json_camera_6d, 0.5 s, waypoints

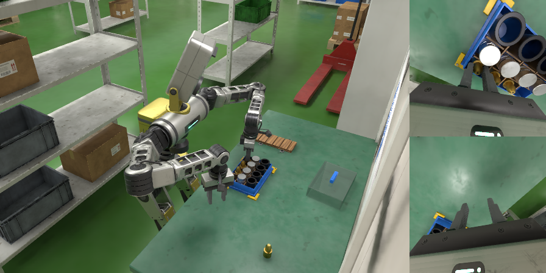R 45 235 1275, -1 82 57, -94 18 -27, 44. L 209 98 1632, -1 82 57, -19 55 -81, 21. Base. Camera 1059, 1 -82 -57
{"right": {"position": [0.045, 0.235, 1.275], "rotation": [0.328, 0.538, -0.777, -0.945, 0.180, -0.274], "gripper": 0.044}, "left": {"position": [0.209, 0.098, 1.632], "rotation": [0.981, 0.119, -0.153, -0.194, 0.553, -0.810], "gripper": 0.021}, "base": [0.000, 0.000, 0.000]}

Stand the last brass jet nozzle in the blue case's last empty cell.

{"right": {"position": [0.045, 0.235, 1.275], "rotation": [0.328, 0.538, -0.776, -0.945, 0.179, -0.276], "gripper": 0.038}, "left": {"position": [0.209, 0.098, 1.632], "rotation": [0.981, 0.119, -0.153, -0.194, 0.553, -0.810], "gripper": 0.040}, "base": [0.000, 0.000, 0.000]}
